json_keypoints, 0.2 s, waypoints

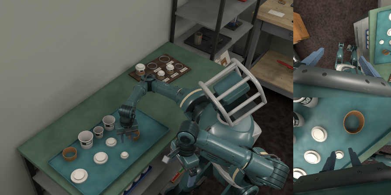R 384 -314 83, 0 0 -100, -98 18 0, 40. L 377 176 428, 0 0 -100, 0 -100 0, 110. Base. Camera 820 736 1422, -34 -66 -67, -90 44 2
{"right": {"points": [384.1, -313.7, 202.7, 413.5, -319.0, 82.7, 354.4, -308.1, 82.8]}, "left": {"points": [377.3, 175.8, 548.3, 377.5, 110.8, 428.3, 377.5, 240.8, 428.3]}, "base": [0.0, 0.0, 0.000]}

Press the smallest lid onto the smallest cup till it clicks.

{"right": {"points": [406.6, -282.9, 185.9, 436.6, -288.5, 66.0, 377.5, -278.2, 65.8]}, "left": {"points": [377.5, 175.7, 548.6, 377.6, 110.7, 428.6, 377.6, 240.7, 428.6]}, "base": [-0.3, 0.0, 0.000]}
